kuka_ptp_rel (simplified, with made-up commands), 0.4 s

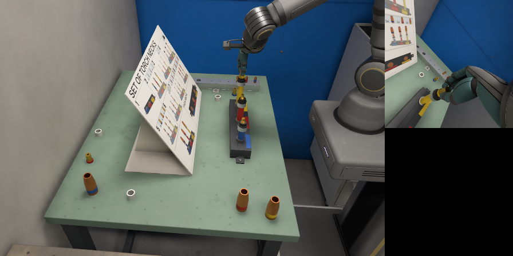R joints 41 8 45 114 -45 70 114, 421 -91 172, 1 1 -100, 1 -100 -1, 7, tips 13 29 105, 20 49 105, 5 49 105. Torso joints 568. Base. Camera 515 743 627, 6 -76 -64, -100 -8 0

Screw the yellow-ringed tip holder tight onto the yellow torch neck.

PTP_REL {A1 -5.24, A2 9.05, A3 -4.33, A4 -11.08, A5 4.86, A6 13.95, A7 17.50}
GRIP(0.0)
